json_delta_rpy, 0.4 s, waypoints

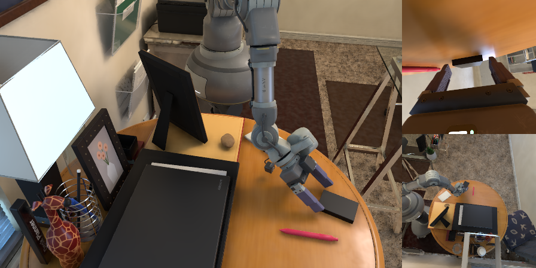R 163 641 780, -35 72 -59, -90 -44 0, 88. Camera 758 949 1468, -43 -64 -63, -83 55 0

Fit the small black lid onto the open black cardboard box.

{"arm": {"position": {"x": -1.7, "y": 4.2, "z": -5.1}, "rotation": {"roll": -0.1, "pitch": 0.2, "yaw": -0.3}, "grip": 0.66}}
